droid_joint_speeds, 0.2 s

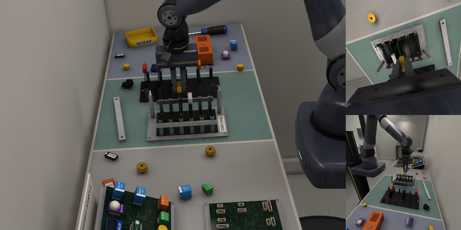R joints 12 33 90 0 57 -107, 491 -93 136, 0 0 -100, 100 8 0, 11. Torso joints 541. Base. Camera 379 1044 865, 10 -80 -59, -100 -7 -7

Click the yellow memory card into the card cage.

[-0.01, 0.08, 0.04, 0.00, -0.12, 0.01, 1.00, 0.000, 0.000, 0.000, 0.00]
